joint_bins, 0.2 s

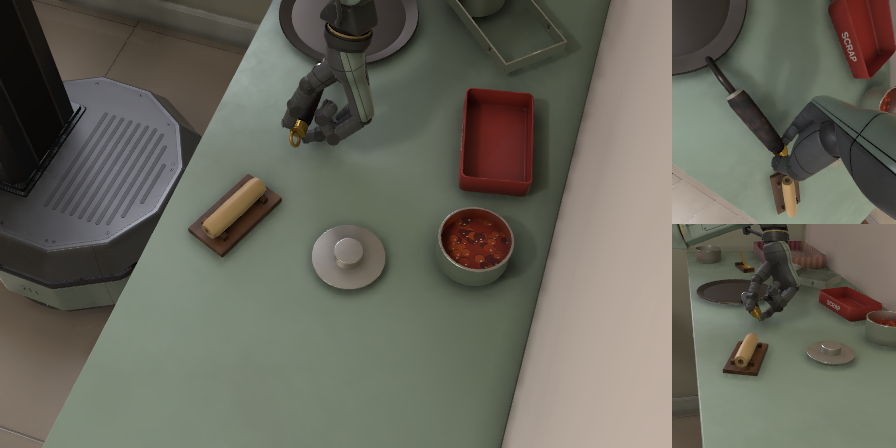R joints 9 44 65 -21 -107 -38, 664 -188 50, -58 -48 -65, 72 7 -69, 8, tips 20 37 148, 21 75 149, 8 53 84, -13 49 74. Torso joints 625. Camera 1010 -949 1122, -19 49 -85, 93 36 0

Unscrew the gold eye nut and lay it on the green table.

131 110 165 137 135 133 0 128 128 128 128 128 128 128 128 126 128 129 126 128
